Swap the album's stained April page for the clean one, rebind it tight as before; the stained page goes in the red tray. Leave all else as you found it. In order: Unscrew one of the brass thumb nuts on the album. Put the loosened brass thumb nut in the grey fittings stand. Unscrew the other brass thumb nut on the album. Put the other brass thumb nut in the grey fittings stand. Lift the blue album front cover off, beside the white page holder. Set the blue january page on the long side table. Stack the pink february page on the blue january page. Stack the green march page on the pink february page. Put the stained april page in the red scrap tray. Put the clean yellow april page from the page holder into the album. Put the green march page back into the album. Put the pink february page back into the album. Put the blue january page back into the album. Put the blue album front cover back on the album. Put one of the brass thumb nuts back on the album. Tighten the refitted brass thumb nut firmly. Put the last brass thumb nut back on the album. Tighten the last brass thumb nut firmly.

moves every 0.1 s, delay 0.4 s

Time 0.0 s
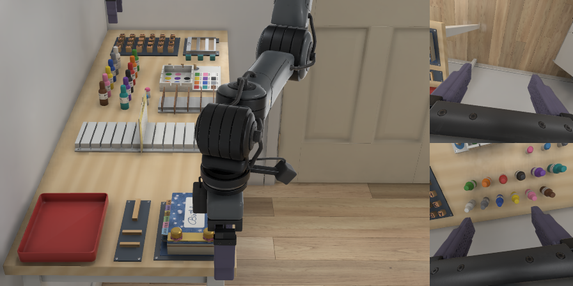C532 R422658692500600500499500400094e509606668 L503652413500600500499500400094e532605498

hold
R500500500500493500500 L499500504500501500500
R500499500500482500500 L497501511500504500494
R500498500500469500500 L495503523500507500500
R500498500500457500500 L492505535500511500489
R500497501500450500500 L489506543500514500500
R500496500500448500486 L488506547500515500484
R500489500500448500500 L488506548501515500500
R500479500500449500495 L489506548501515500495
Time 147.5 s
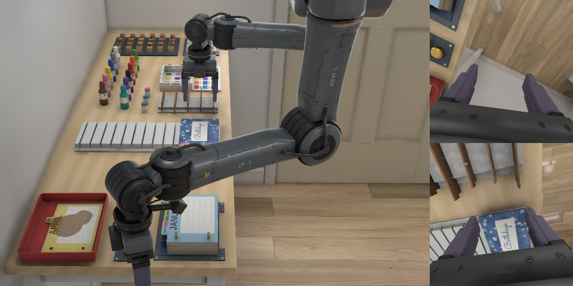C532 R490697624500600496600500498075e576638596 L462700451500600503531502405075e546642484

L493500562501483499500
L498501563501483499500
L501500564501483499500
L505500563501483499500
L509500561501483499500
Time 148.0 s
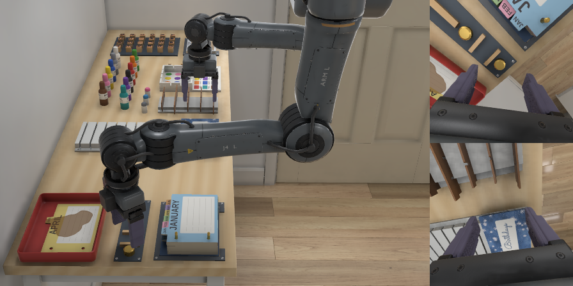C532 R490697624500600496600500498075e576638596 L454701483500600504558503418075e544642486

L513499559501483499500e503499508
L517499557500484499500
L521500553500485499500
L522500550500485500500
L524500547500485500500
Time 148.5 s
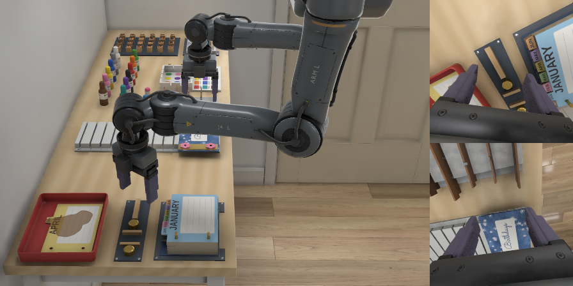C532 R490697624500600496600500498075e576638596 L457701518501600505581502442075e542641490

L525500542500486499500e503500505
L526500538500487499500
L526500533500488500500
L525500529500489500500
L522500525500490499500
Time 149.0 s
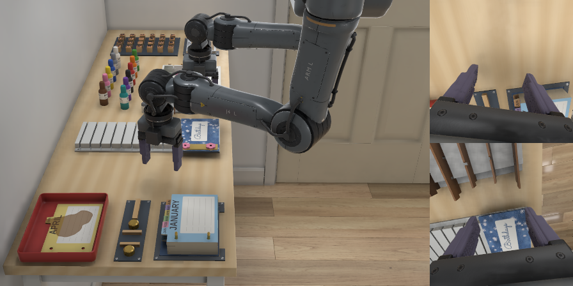C532 R490697624500600496600500498075e576637596 L469701547501600504595501468075e542641493

L520500521500492499500
L518500518500493500500
L515501514500494500500
L512500510500496500500e502500498
L508500507500497500500
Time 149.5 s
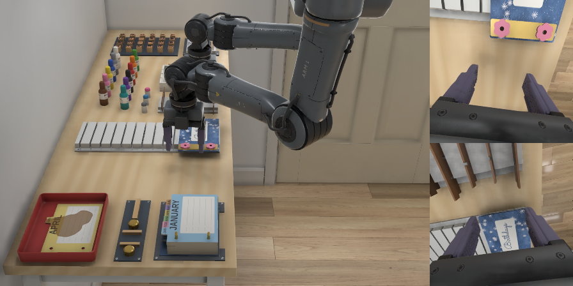C532 R490697624500600496600500498075e576638596 L482701563501600504599500489075e543641495

L504500503
L502500502
hold
hold
hold
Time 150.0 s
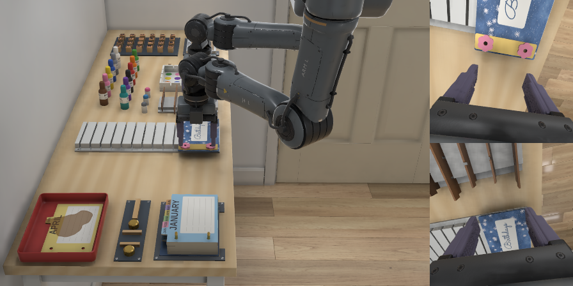C532 R490697623500600496600500498075e576637596 L489701569500600503600500498075e544641496

hold
hold
L500500501
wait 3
R500508500 L500508501
R500516501 L500517501
